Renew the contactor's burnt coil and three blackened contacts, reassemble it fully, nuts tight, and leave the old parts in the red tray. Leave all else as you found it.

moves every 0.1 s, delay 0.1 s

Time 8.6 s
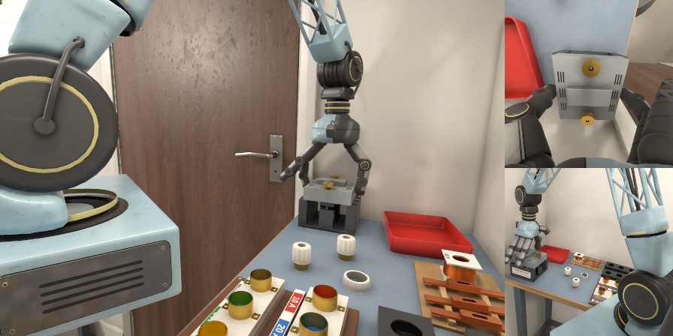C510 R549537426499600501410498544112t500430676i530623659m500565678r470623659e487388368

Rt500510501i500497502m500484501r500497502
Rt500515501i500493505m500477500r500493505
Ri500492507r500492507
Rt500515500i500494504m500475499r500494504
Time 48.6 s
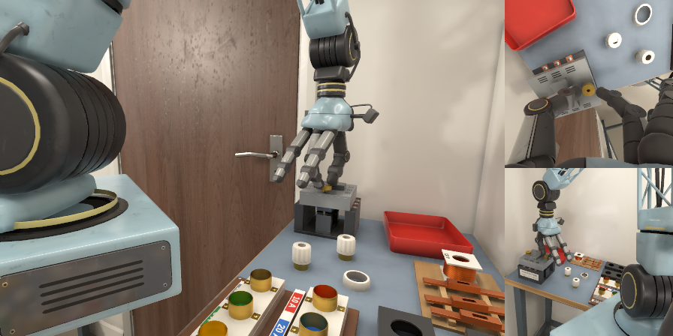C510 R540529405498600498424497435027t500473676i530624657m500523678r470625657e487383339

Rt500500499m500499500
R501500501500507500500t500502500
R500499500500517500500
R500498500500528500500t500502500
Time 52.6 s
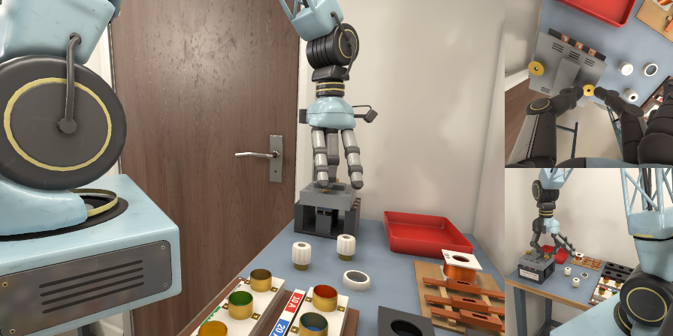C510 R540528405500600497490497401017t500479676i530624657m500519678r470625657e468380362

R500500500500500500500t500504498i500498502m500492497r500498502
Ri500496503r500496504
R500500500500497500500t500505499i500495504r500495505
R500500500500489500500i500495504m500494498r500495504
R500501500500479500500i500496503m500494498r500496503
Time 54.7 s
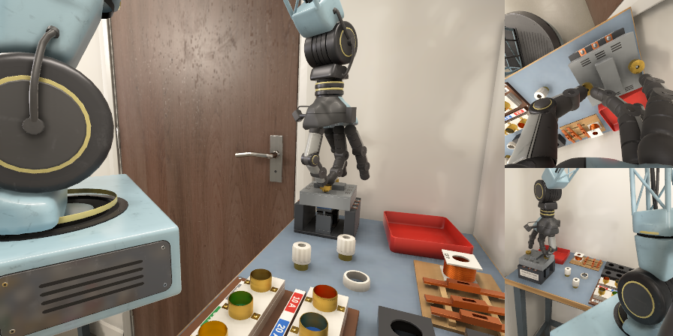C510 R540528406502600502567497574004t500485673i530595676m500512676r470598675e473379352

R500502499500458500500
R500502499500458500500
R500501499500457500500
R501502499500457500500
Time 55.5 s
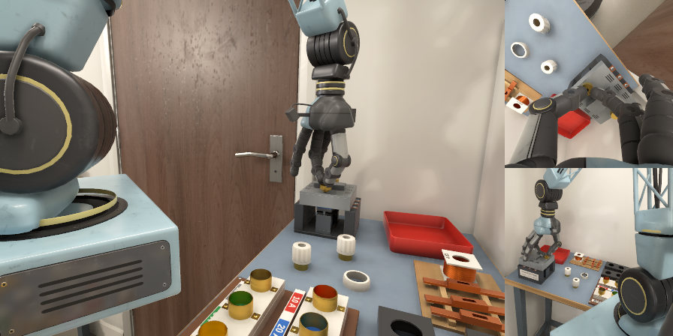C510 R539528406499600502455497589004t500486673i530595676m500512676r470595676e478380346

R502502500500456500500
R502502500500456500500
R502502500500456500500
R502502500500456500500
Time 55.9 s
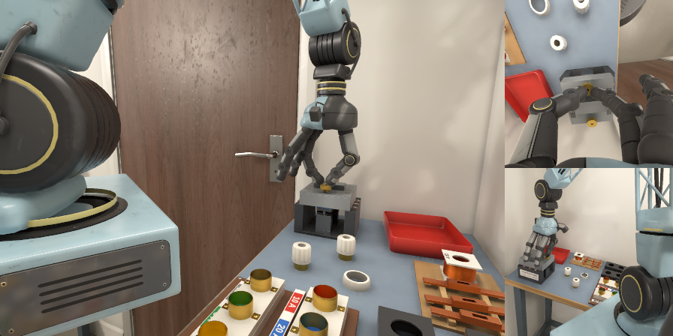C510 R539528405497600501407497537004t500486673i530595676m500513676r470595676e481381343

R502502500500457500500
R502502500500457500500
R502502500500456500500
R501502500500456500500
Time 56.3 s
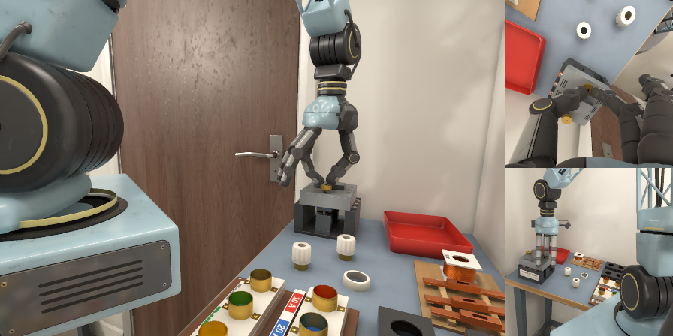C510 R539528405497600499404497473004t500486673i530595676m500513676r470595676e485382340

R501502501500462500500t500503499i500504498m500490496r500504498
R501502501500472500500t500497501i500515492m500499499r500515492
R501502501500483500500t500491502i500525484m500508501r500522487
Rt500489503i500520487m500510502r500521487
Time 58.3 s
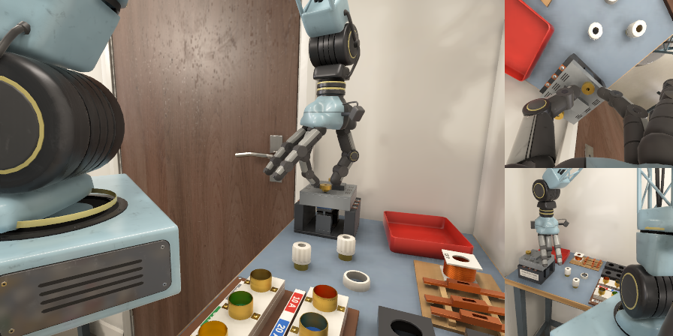C510 R540529406497600499403497474029t500473676i530624657m500525678r470624657e486382341

R500504500501500500500t500503500m500498500
R500502500t500506500m500495500
R500501500500500500500
Rt500503500m500495500
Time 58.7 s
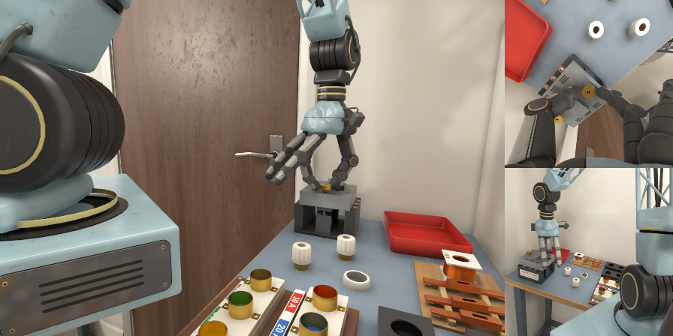C510 R540530406498600499403497474023t500476677i530624657m500522678r470624657e487382341

Rt500502499m500498499
Rt500508497i500497503m500491497r500498502
Rt500513495i500493506m500484493r500495504
Rt500515494i500493506m500480492r500493506
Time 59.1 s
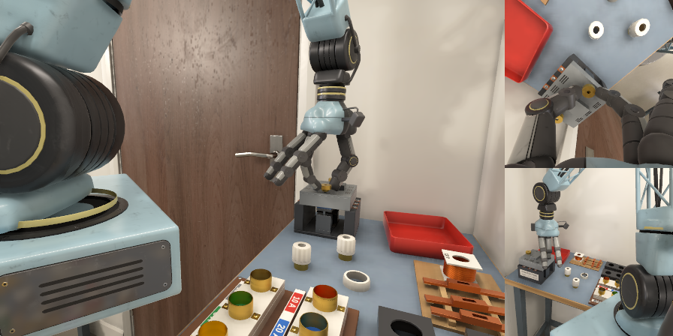C510 R540531406498600499403497474020t500477676i530620661m500520677r470621659e487382341

Ri500492506r500492506
Ri500492506r500492506
Ri500492506r500492506
Ri500492505r500492505
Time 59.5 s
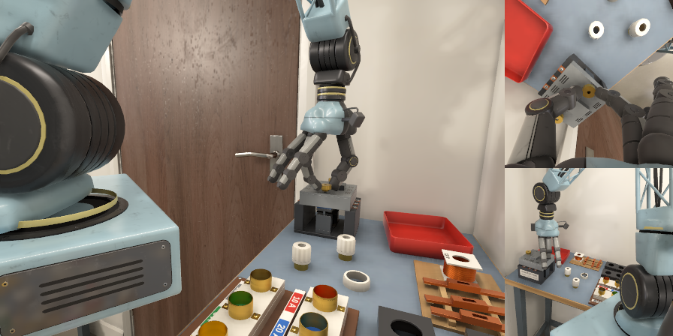C510 R540531406498600499403497474020t500477676i530612667m500520677r470613665e487382341

Ri500492505r500492505
Ri500493504r500492505
Ri500492504r500493504
R499498500r500493504
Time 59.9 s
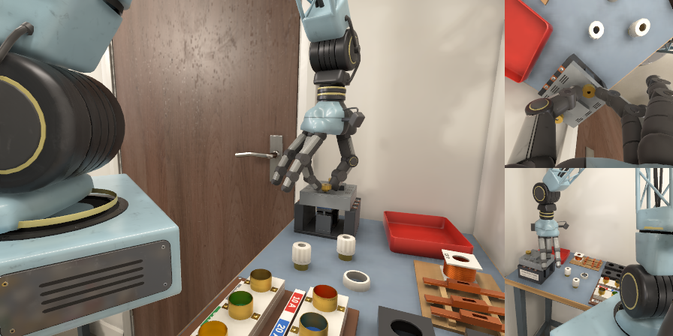C510 R540531406498600499403497474020t500477676i530602673m500520677r470603672e487382341

Ri500494503r500492504
R499498499t500514495i500494503
R500498499r500495503
R500498500
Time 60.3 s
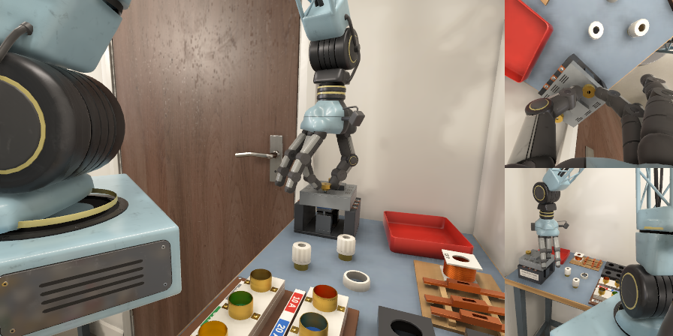C510 R540530405498600499403497474020t500477676i530596676m500520677r470596675e486382340

R500497500
R500495500
R500494500
R500494500
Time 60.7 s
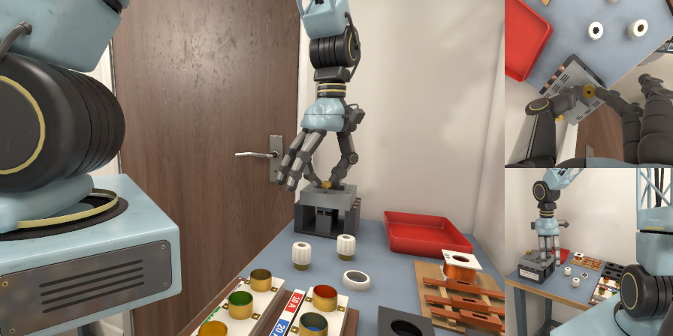C510 R539528406497600499403497474020t500478676i530595676m500520677r470595676e485382340

R500495500
R500496500
hold
hold
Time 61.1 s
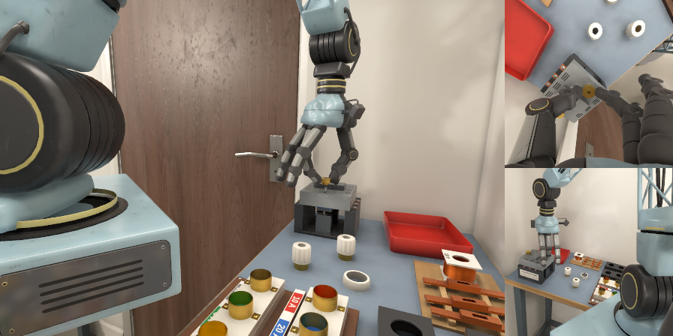C510 R539527406497600499403497474020t500478676i530595676m500520677r470595676e484381340

hold
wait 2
R502498498500506500500
R504496496500514500500
R507495495500524500500
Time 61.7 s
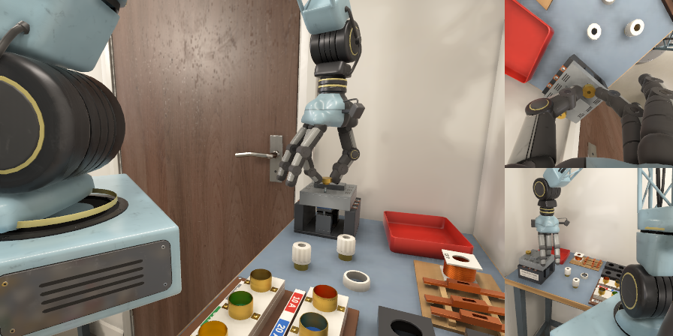C510 R541526404497600500401497488020t500478676i530595676m500520677r470595676e483381340

R510496493500533500500
R512499492500537500500
R512500491500537499500
R512501491500537499500
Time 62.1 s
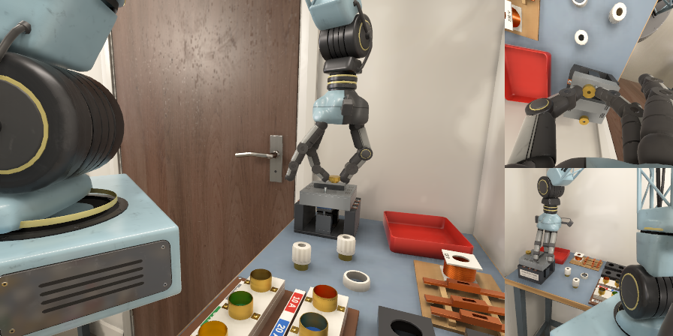C510 R546525401498600501409498541020t500478676i530595676m500520677r470595676e482381341

R512500492500538500500
R512501492500538500500
R512501492500537500500
R511501492500537499500
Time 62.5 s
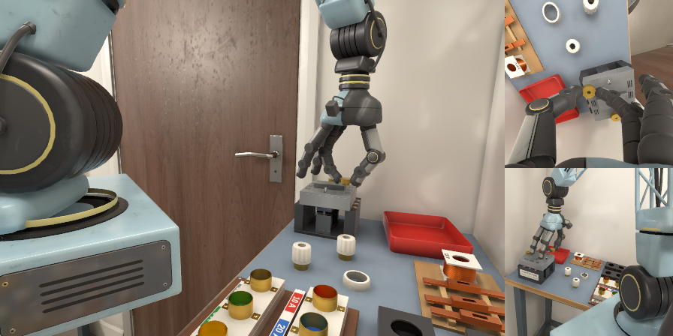C510 R550526398498600502439497580020t500478676i530595676m500520677r470595676e482381343

R512501491500537499500
R512501492500537500500
R512501492500537500500
R511502492499537500500
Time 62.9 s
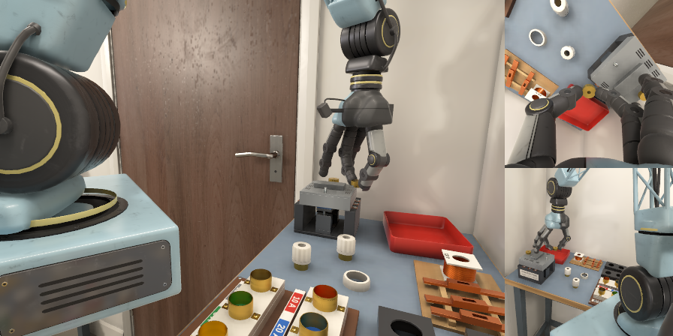C510 R556526395500600502491498600020t500478676i530595676m500520677r470595676e482381345

R510502492499535500500
R509503494500529500500
R507504496500521499500
R504506497500514499500
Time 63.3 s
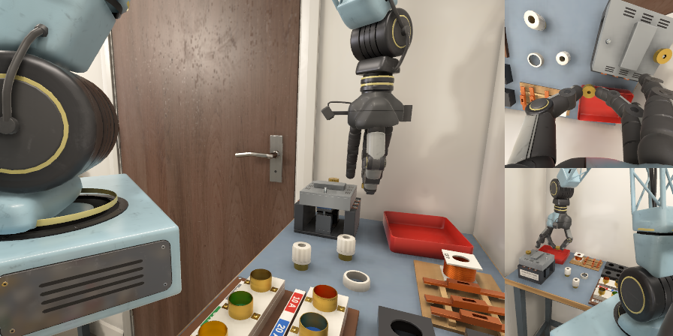C510 R559528392501600502534498594020t500478676i530595676m500520677r470595676e484382347

R502508497500510500500
R503517497500510500500
R505527498500512500500
R505537498500513500500
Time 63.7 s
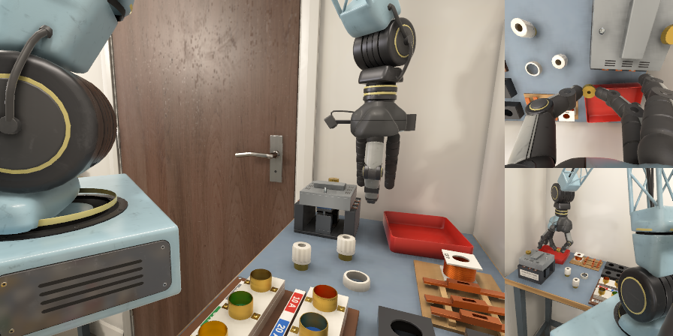C510 R561535391501600501549499587020t500478676i530595676m500520677r470595676e489384349

R504541498500511500500
R501538498500507500500
R500532499
R500524499500501499500
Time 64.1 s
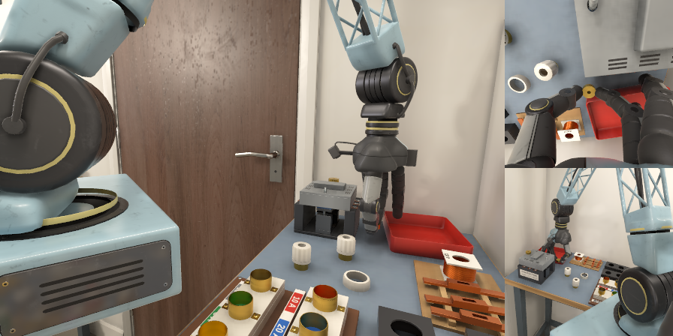C510 R562551390500600501559499581020t500478676i530595676m500520677r470595676e499390354

R500517500
R500511500
R500507500
R500504500
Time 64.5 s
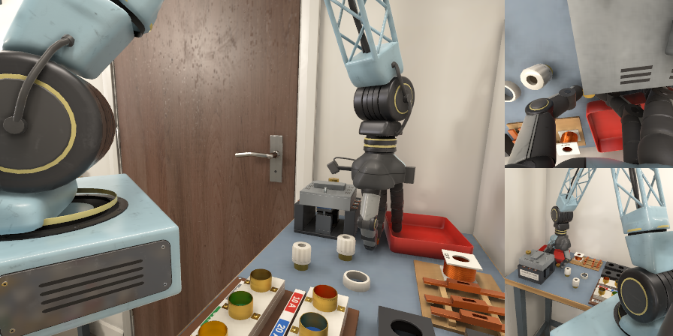C510 R562557390501600501559499580020t500478676i530595676m500520677r470595676e503393356

hold
hold
hold
Rt500510497m500485495
Rt500503499m500495498
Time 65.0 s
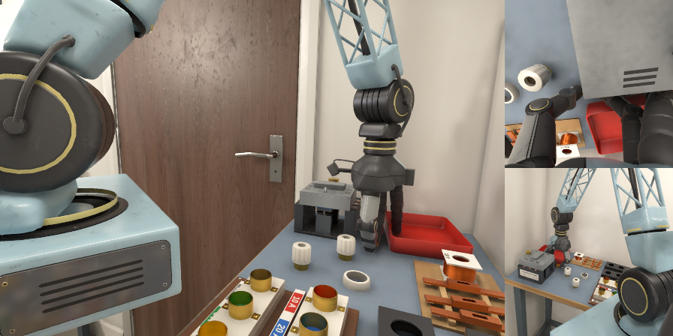C510 R562557390501600501559499580020t500478676i530595676m500520678r470595676e503393356

Rt500499500m500501500
hold
Rt500499500
Rt500499500m500500499
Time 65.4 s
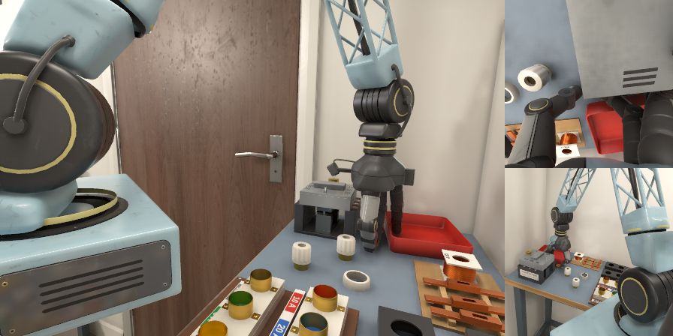C510 R562557390501600501559499580023t500476676i530595676m500523678r470595676e503393356

Rt500497500m500502500
Rt500496500m500503500
Rt500496500m500502500
Rt500498500
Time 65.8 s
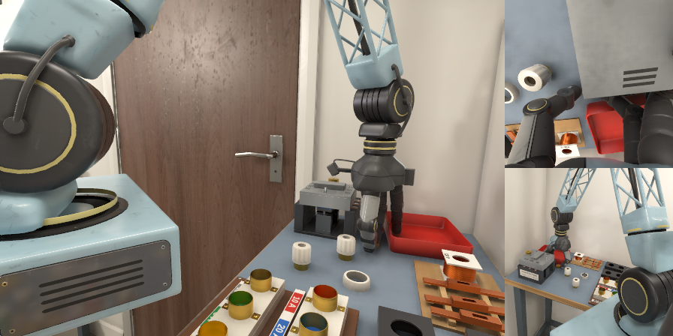C510 R562557390501600501559499580029t500473676i530595676m500525678r470595676e503393356

hold
hold
R500494500
R500487500
R499475501500503500500i500513493r500513493
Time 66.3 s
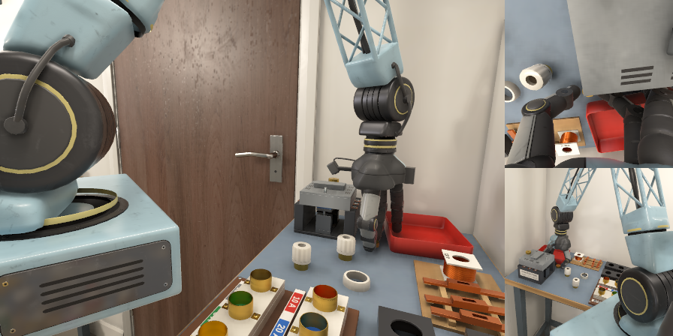C510 R562555390501600501559498581030t500472676i530595676m500525678r470595676e501392356

R499466503500508500500t500502500i500530480m500499500r500530480
R498460507500517500500t500504500m500496500
R497460509500524500500t500503499i500516488m500495499r500516488
R497466510500525500500t500501500i500506495m500500501r500506495
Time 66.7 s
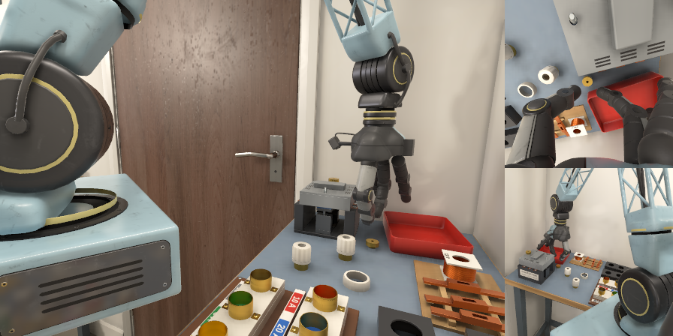C510 R561537393502600501579498561023t500475675i530623658m500522677r470623658e489385354

R497473508500522501500t500502500m500499500
R498481506500516501500t500504499i500499501m500494498r500499501
R499487505500511500500t500500501i500501500m500499500r500501500
R498492504500511500500t500502499i500500501m500497499r500500501
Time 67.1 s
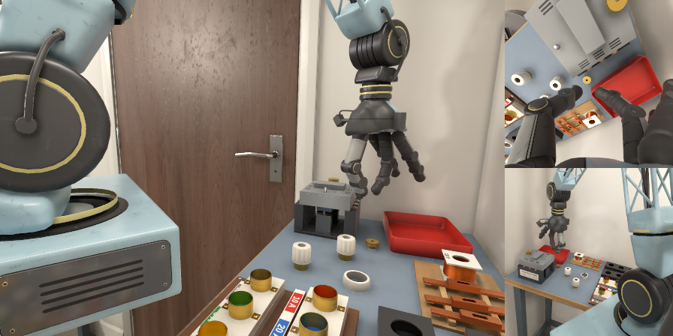C510 R560530395502600501590498543019t500477675i530624657m500519677r470624658e483383354

R498494505500513500500t500506498i500495504m500491497r500495504
R498494508500519500500t500500501i500500499m500501501r500500499
R498494510500524500500t500499501i500502498r500502498
R498496509500521500500
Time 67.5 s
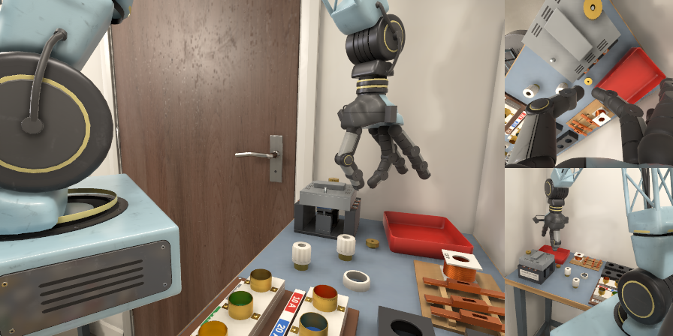C510 R559527399502600500599498517017t500478675i530623658m500518677r470623658e480382356

R498497506500515500500m500503501
R498497506500515500500t500499500
R498497507500519500500
R497497511500527500500
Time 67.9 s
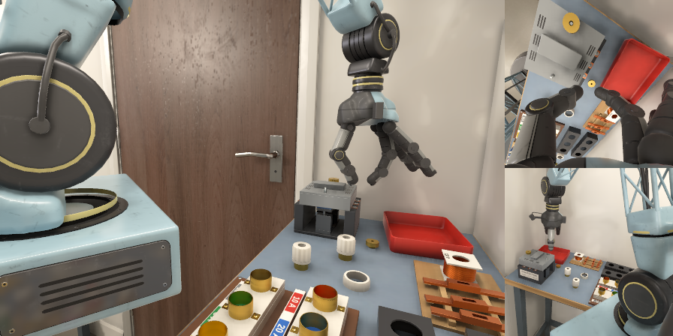C510 R558526402502600500600498491020t500477676i530625656m500521678r470625657e479382359

R495497514500534500500
R495497515500537500500
R495498515500538500500
R496499515500538500500
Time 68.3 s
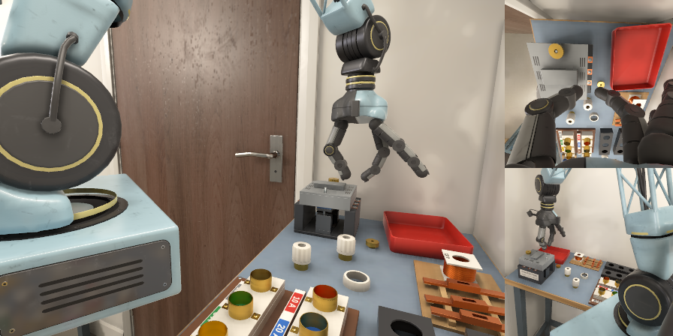C510 R557525408501600499581498441021t500477676i530625657m500521678r470625657e477383364

R496499515500538500500
R496500515500538500500
R495500514499537500500
R495500515499537500500
